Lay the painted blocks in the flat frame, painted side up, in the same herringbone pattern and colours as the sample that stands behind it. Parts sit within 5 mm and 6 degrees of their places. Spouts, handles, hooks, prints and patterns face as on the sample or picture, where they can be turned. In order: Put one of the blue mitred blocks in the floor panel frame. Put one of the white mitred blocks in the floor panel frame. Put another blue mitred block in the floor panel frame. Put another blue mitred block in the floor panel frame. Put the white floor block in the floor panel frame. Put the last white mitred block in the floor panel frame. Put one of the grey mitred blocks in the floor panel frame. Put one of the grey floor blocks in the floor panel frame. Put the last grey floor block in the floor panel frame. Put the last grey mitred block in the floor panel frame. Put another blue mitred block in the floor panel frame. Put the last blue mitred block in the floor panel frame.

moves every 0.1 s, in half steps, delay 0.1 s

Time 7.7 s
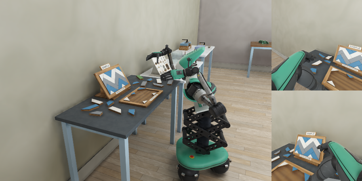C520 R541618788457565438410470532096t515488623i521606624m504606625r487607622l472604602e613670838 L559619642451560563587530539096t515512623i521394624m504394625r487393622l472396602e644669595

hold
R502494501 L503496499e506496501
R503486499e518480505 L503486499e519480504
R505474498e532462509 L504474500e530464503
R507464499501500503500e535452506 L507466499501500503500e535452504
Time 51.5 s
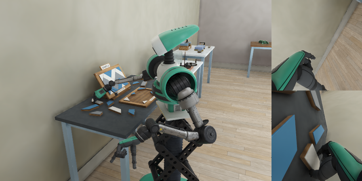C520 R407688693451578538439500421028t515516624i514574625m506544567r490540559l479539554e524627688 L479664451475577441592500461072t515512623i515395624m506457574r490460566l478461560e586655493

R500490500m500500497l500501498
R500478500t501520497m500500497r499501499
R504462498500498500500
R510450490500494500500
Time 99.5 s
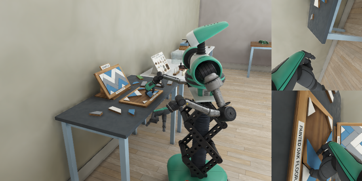C520 R530683722503584555406522472028t516518624i515576625m506545563r490543556l478542551e629658721 L524664531463577447582500443072t515512623i515395624m506457574r490460566l478461560e638655550

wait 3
R500500500t501516497i502483497
R500502500t500507499i501493499
Rt500499500i500501500
Rt500499500i500501500
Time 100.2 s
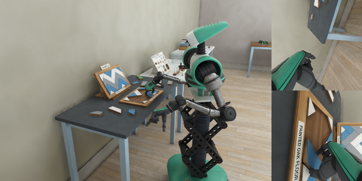C520 R530683722503584555406522472029t516517624i515577626m506545563r490543556l478542551e629658721 L524664531463577447582500443072t515512623i515395624m506457574r490460566l478461560e638655550

R504498500t500498500i500501500
R510498503t500498500i500502500
R511500504t500495500i500505500m500500502r500499501l500499501
R508500502t499495500i500505500m500499506r500500503l500498504
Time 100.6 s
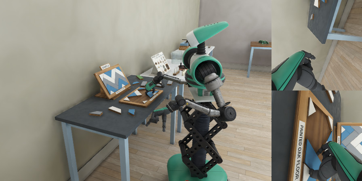C520 R531683722503584555406522472032t516515624i515579626m506545563r490543556l478542551e630658721 L524664531463577447582500443072t515512623i515395624m506457574r490460566l478461560e638655550

R504498500t499496500r500499504l500499503
R502492501m500500506r500499503l501498503
R500484500m500500506r500497504l501499504
R501474503r500498504l501499504
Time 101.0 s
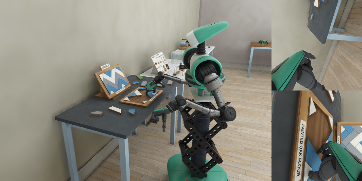C520 R532683722503584555406522472038t515510624i515584626m506544569r490542560l478540555e631657722 L524664531463577447582500443072t515512623i515395624m506457574r490460566l478461560e638655550

R503466520r500498503l500501503
R504462541501500503500r500500502l500500502
R508474571502500505500r500500502
R512490596503500506500
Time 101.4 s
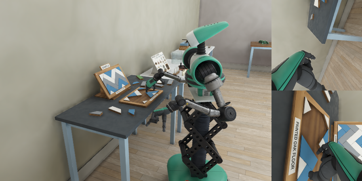C520 R533675729501583555406520472039t515510624i515584626m506544574r490540564l478539559e632655726 L524664531463577447582500443072t515512623i515395624m506457574r490460566l478461560e638655550

R515500615503500506500
R520500622503500506500r500501501e540480514
R524500624504502509500
R527500623504502509500
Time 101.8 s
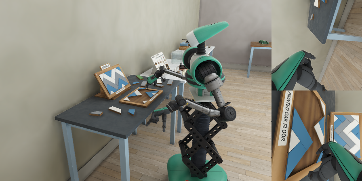C520 R537675754497582557405516473039t515510624i515584626m506544574r490540566l479539560e641650729 L525664531463577447582500443072t515512623i515395624m506457574r490460566l478461560e638655550

R529498622505502507500
R534498623503504506500
R537500622502506508500
R539500618504510509500
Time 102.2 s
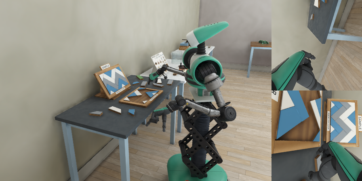C520 R543675778494581558404512475039t515510624i515584626m506544574r490540566l479539560e645647732 L525664531463577447582500443072t515512623i515395624m506457574r490460566l478461560e638655550

R541500618505512507500
R544502617505514507500
R547512616505518507500
R549522613505520507500
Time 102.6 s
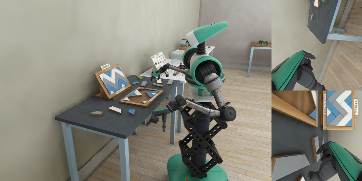C520 R553675807495579561401505485039t515510624i515584626m506544574r490540566l479539560e645643736 L524664531463577447582500443072t515512623i515395624m506457574r490460566l478461560e638655550

R547524603506522506500
R544524589506522506500
R531520563504518505500
R519512539503512502500
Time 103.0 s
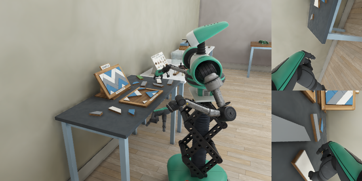C520 R562680827500577564400501499039t515510624i515584626m506544574r490540566l479539560e643642738 L525664531463577447582500443072t515512623i515395624m506457574r490460566l478461560e638655550

R509506517
hold
hold
hold
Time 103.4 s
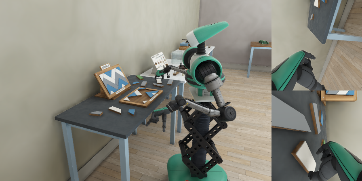C520 R565682832503576565400500504039t515510624i515584626m506544574r490540566l479539560e642642739 L524664531463577447582500443072t515512623i515395624m506457574r490460566l478461560e638655550

hold
hold
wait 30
R500518500500502500500
R500534500t500503500i500498500
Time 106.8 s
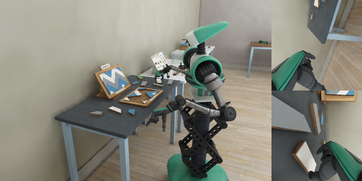C520 R565682832503576565400500504039t515510624i515584626m506544574r490540566l479539560e642642738 L524664531463577447582500443072t515512623i515395624m506457574r490460566l478461560e638655550

R498530499t500508500i500492500
R500516500t500512500i500488500
R500506500t500511500i500489500
Rt500502500i501498500r500500499
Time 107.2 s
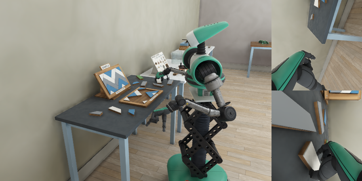C520 R565687832504576565400500505030t515516624i515577626m506544574r490540566l479539560e640644738 L524664531463577447582500443072t515512623i515395624m506457574r490460566l478461560e638655550

Rt501508499i502491498m500500497r500500497l501501498
Rt502515497i503483496
Rt502516497m500500497r500500497l501500497
Rt502520496i502481496m500500497r500500497l500500497
